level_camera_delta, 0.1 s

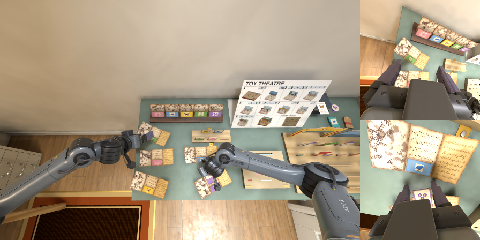R 136 876 62, -2 100 3, 89 0 45, 56. L -180 701 197, 27 82 50, 95 -31 -1, 94. Base. Head 0 69. Camera 890, 0 93 36, 100 0 0

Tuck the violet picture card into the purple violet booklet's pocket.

R500498501517500509500 L501500499 B500500500
